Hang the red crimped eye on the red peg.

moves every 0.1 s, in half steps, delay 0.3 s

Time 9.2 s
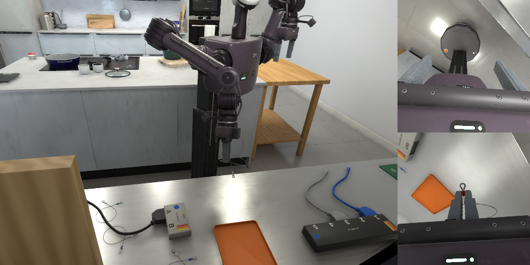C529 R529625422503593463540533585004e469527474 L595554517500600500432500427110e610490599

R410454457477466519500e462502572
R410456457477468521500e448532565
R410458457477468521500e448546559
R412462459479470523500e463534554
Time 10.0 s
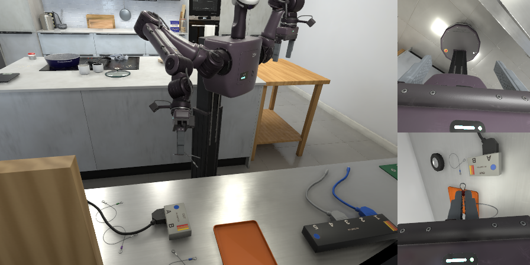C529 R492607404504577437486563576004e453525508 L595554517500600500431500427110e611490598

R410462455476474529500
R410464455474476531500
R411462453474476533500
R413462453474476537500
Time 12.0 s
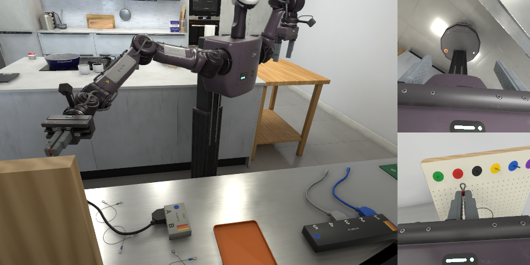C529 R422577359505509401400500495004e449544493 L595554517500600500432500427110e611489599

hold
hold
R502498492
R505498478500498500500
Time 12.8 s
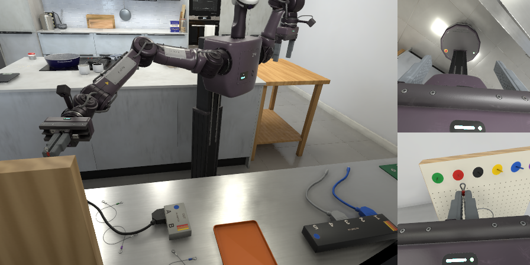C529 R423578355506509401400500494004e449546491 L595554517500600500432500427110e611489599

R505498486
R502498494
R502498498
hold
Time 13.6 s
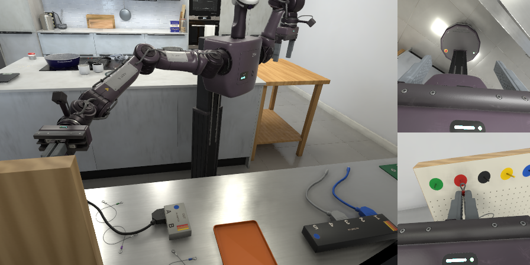C529 R425579346506509401400500494004e453551482 L595554517500600500432500427110e611489599

R500496506
hold
hold
hold
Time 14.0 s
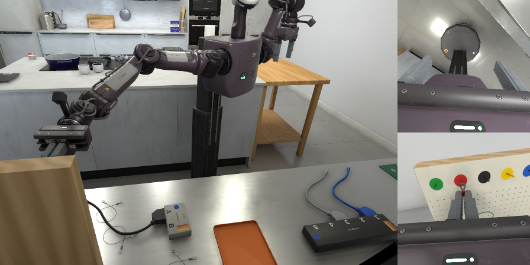C529 R425579346506509401400500494004e453551482 L595554517500600500432500427110e611489599

hold
R502496502
R502496498
R502498496
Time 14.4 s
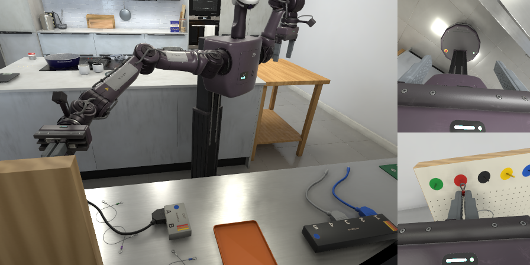C529 R425578347506509401400500494004e453551482 L595554517500600500432500427110e611489599

R504500496
R504498496
R502496496
R502498496
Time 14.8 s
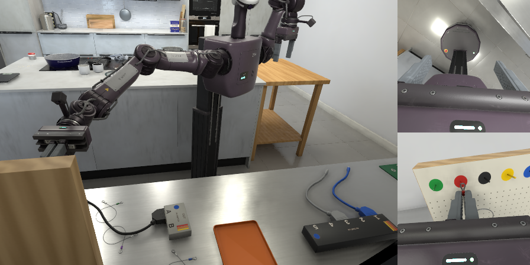C529 R425579345506509401400500494004e453551482 L595554517500600500432500427110e611489599

R502500496
R502498494
R502498494
R502498496
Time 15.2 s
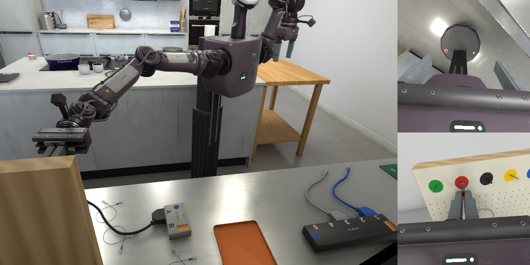C529 R426579344506509401400500494004e454552480 L595554517500600500432500427110e611489599

R502498496
R504498496
R502498496
hold
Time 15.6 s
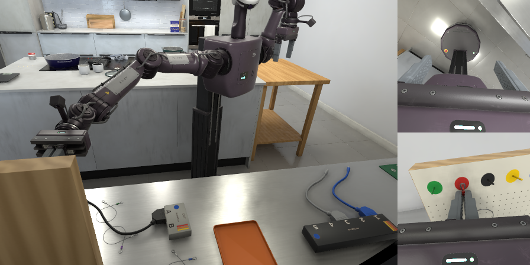C529 R426579342506509401400500494004e455554478 L595554517500600500432500427110e611489599

hold
hold
hold
R502496504
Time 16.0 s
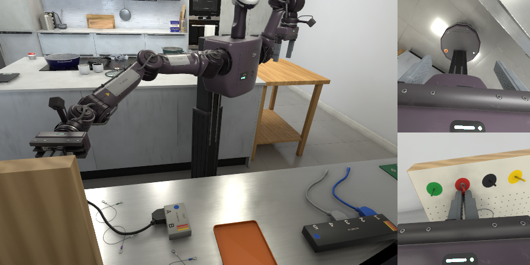C529 R426579340506509401400500494004e456555476 L595554517500600500432500427110e611489599

R502498504
R502500504
R502500504498500500522
hold
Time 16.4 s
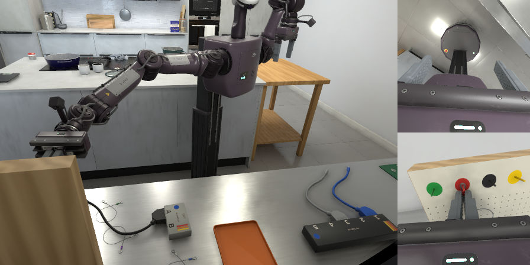C529 R426579340506509401400500494004e456555476 L595554517500600500432500427110e611489599

hold
hold
hold
hold
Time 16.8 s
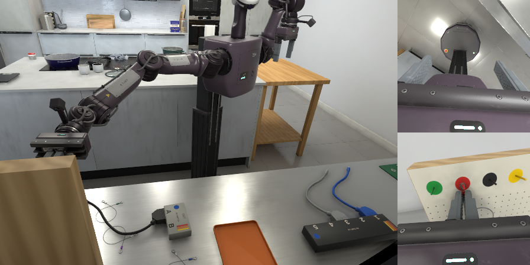C529 R427580340506509401400500494004e456555476 L595554517500600500432500427110e611489599

hold
hold
R499496510
R497496524
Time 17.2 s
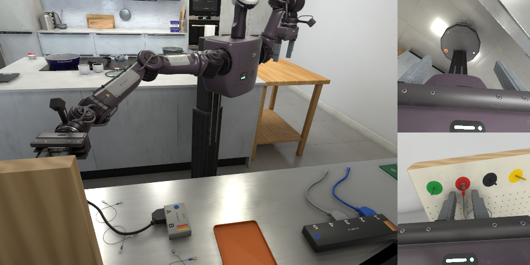C529 R427580340506509401400500494026e456555476 L595554517500600500432500427110e611489599

R491496544
R486496565
R483496577
R483496579e476474561
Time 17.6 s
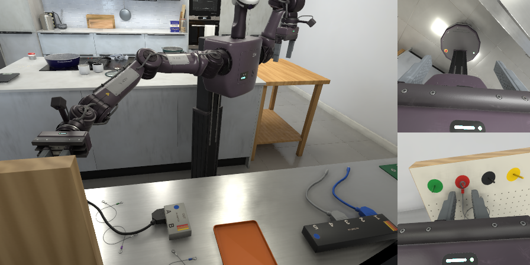C529 R426580343506508401400500494026e455554478 L595554517500600500432500427110e611489599

R488498569e481482553
R491498552
R494500534
R497498516
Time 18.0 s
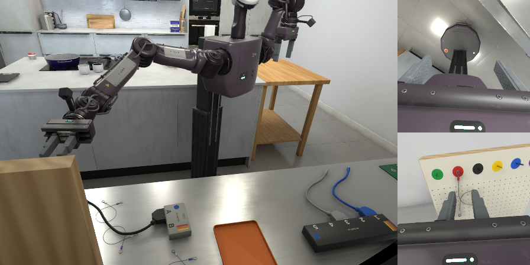C529 R422579359506508401400500494026e449546491 L595554518500600500432500427110e611490599

R500498506
hold
hold
hold
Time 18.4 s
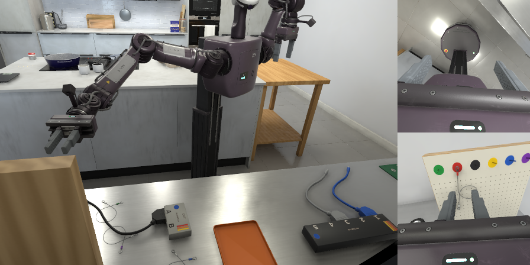C529 R421580365506509401400500494026e447544497 L595554517500600500432500427110e611490599

hold
hold
hold
hold
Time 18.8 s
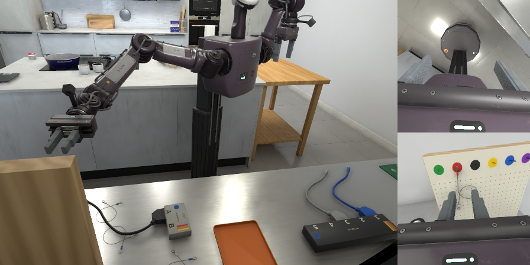C529 R421580365506509401400500494026e447544497 L595554517500600500432500427110e611490599

hold
hold
hold
hold
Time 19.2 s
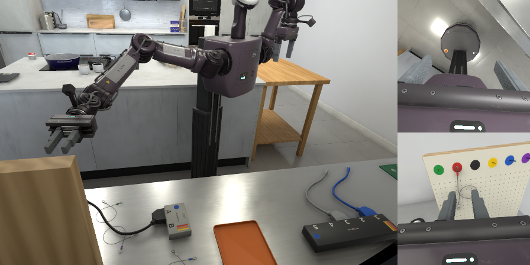C529 R421580365506509401400500494026e447544497 L595554517500600500432500427110e611490599

done
